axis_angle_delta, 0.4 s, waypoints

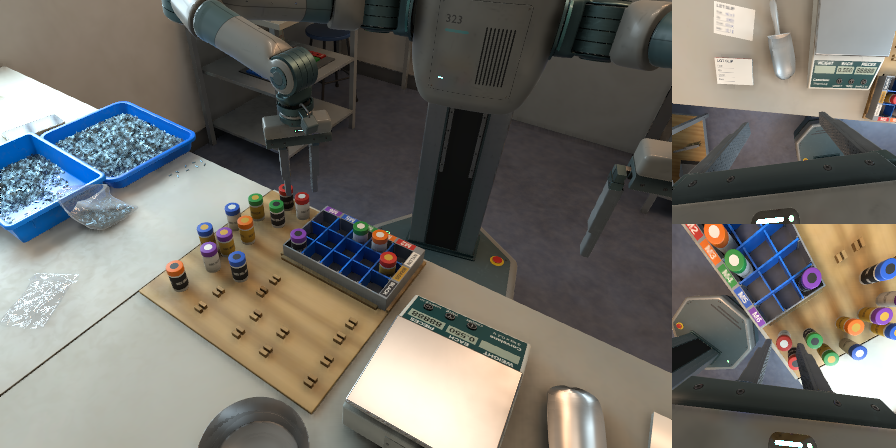R 457 -282 91, 0 0 -100, 56 -83 -1, 46. L 609 309 237, 0 0 -100, 0 -100 0, 128. Base. Camera 1166 76 689, -69 -27 -67, -36 93 0

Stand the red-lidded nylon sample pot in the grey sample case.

right position: 0.1 0.0 -2.9; rotation: -0.85 0.24 -0.47 0.1
left position: 0.0 0.0 0.0
base: 0.0 0.0 0.0
